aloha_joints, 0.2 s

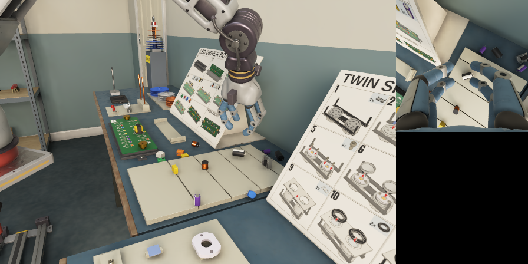R joints 70 40 90 32 48 15, 614 -573 101, 41 3 -91, -25 -96 -14, 31, tips 18 -23 146, 18 24 147, -18 23 146, -18 -23 147. Torso joints 361. Base. Camera -45 -692 339, 87 32 -37, 35 -94 0
[1.219, 0.698, 1.564, 0.554, 0.836, 0.268, 0.24, 0.018, -0.023, 0.146, 0.018, 0.024, 0.147, -0.018, 0.023, 0.146, -0.018, -0.023, 0.147, 0.361, 0.000, 0.000, 0.000]

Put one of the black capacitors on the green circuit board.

[1.187, 0.698, 1.549, 0.440, 0.850, 0.048, 0.24, 0.018, -0.023, 0.147, 0.018, 0.023, 0.147, -0.018, 0.023, 0.146, -0.018, -0.023, 0.147, 0.361, 0.000, 0.000, 0.000]
